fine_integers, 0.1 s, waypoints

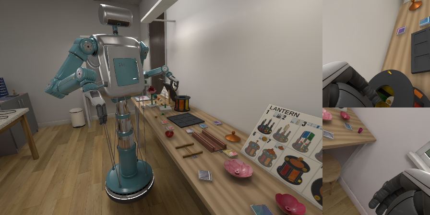R 400 -387 242, 0 0 -100, 97 -26 0, 30, tips 15 25 124, 21 69 125, 4 70 126. L 178 512 213, -1 0 -100, -96 -28 1, 10, tips 15 -30 124, 15 -64 126, 7 -45 64. Base. Camera 1021 -691 499, -62 72 -31, 77 64 -3
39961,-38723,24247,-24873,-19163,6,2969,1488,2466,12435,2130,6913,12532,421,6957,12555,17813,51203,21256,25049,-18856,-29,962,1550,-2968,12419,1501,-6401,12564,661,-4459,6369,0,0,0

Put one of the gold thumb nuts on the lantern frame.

39960,-38697,24222,-24845,-19189,53,2991,1475,2448,12436,2127,6918,12530,424,6963,12552,18355,52018,18116,25766,-17888,-13,0,1638,-4224,12089,1736,-5047,12161,659,-4461,6360,-27,24,0
